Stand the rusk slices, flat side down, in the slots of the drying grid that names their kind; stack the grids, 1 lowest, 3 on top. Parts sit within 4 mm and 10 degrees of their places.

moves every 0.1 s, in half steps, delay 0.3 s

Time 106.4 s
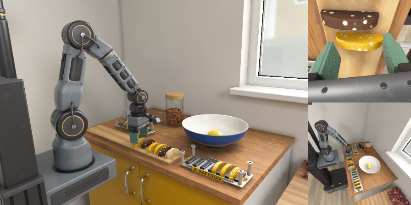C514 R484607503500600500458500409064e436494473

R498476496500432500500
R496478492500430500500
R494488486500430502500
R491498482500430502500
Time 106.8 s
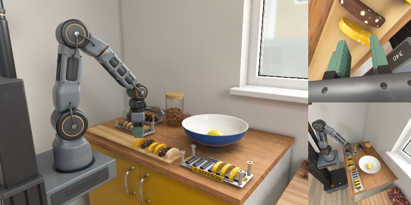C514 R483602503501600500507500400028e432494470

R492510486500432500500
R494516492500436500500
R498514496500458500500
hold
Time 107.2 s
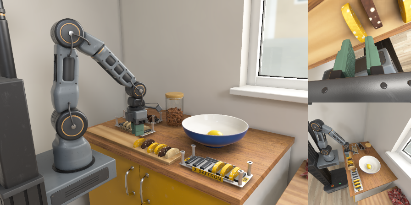C514 R482600500500600500554500416019e428493467

hold
R500500500500500500500
hold
hold
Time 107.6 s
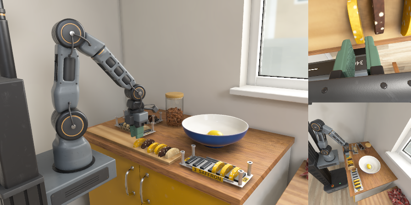C514 R482602499500600500573500432019e429493468

R504510506
R506520512
R508536512500500502500
R508542510500500502493
R506532506500500500500
R504514502
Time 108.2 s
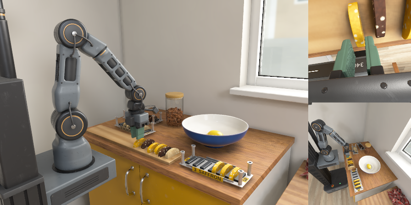C514 R482604501500600500573500432019e432494469

R500504500
hold
R500500500500500500497
hold
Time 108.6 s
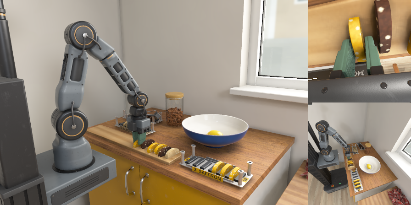C514 R484610502500600500573500432018e438495473

hold
R500500500500500500496
R500500500500500500508
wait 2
R500476500
R504452496
R525436479
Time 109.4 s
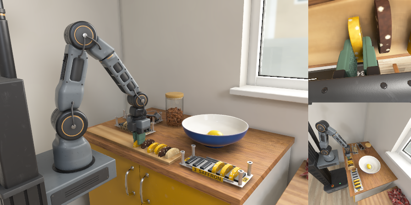C514 R484610502500600500573500432013e438495473

R553438460
R576458443
R586480433
R590494429500498500500
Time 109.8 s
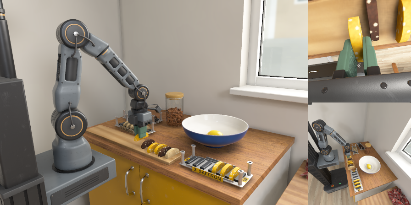C514 R487601499500600500573500432013e432494470

R592498429
R592502429
R594502429
R592502429
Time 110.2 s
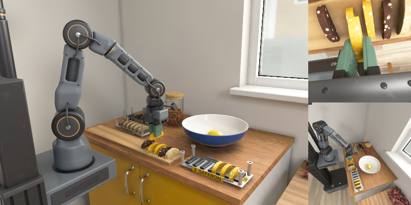C514 R504596485500600501574501433013e438494468

R594502429
R592504429
R592506429
R592512429
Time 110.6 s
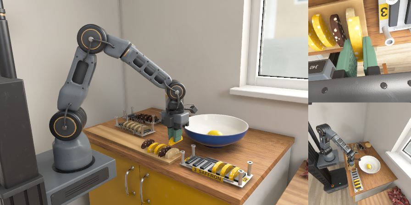C514 R523596471500600501574501433013e451498466

R588522433
R566536450500498500500
R545548466
R521550485
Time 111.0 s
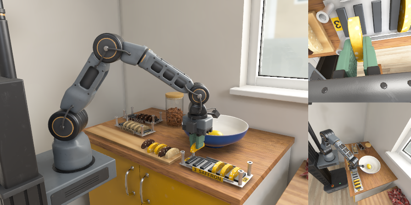C514 R542597456500600501574501433013e466506461

R508546496
R500530500
hold
hold
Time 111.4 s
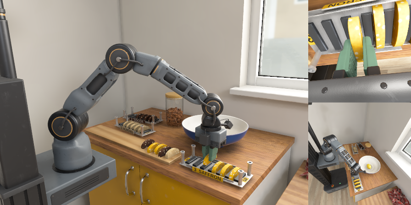C514 R550606450500600501575501433013e476514457

hold
R500510502
R500518502498500498500
R500518502
R500510500500500500510
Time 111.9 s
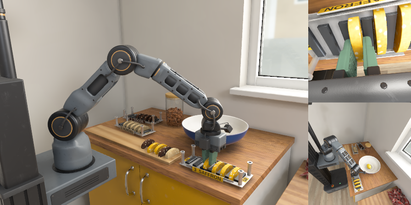C514 R550609450500600500575500433013e477516457

R500504500500500500506
hold
hold
hold
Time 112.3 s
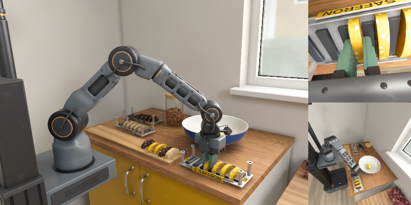C514 R550612450500600500575500433013e478517458

hold
hold
R500498500
hold
hold
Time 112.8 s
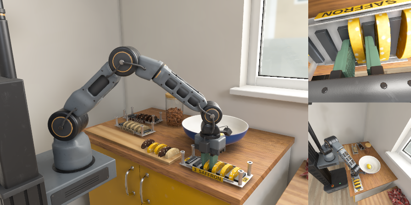C514 R550612450500600500575499433019e478517458

hold
R500476500
R496452504
R473440521
R445446542
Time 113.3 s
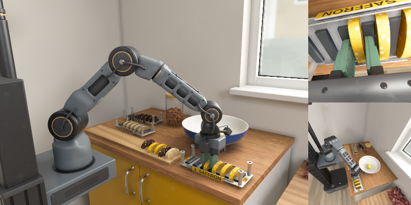C514 R550612450500600500575499433019e478517458

R426462557
R418480565
R414494567
R412498567
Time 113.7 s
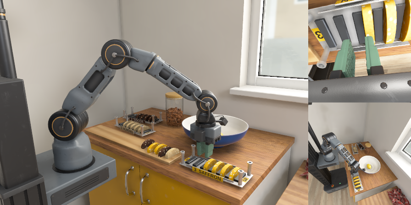C514 R544602454501600500575499433019e471509460

R412500567
R414500567
R414500567
R414502567
